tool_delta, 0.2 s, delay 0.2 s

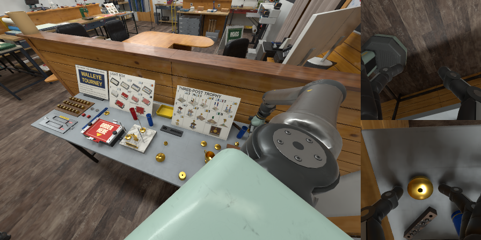R 519 715 528, 1 100 0, -31 0 -95, 56, tips 0 -38 145, 23 100 131, 0 36 147, -23 102 129. L -559 561 -61, 0 100 0, -66 0 75, 56, tips 0 37 145, 23 -95 136, 0 -36 147, -23 -95 136. Base. Camera 732, 0 75 66, 100 0 0

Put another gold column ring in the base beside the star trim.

R500501502500500500479t500507500i500503497m500494500r500500501 L500499500500500500501t500500500i500496496m500501500r500496496 B500500500
